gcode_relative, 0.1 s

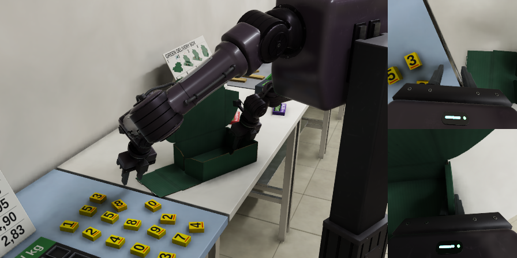R 466 -102 23, 41 -2 -91, -4 -100 0, 9. L 473 353 49, 42 -2 -91, -4 -100 1, 44. Base. Camera -627 982 783, 71 -57 -41, -62 -78 0

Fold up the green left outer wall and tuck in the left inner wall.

T1 G91 G1 X0.0 Y0.0 Z0.0 A0.0 B0.0 C0.0 S0.0
T2 G91 G1 X0.0 Y0.7 Z-0.5
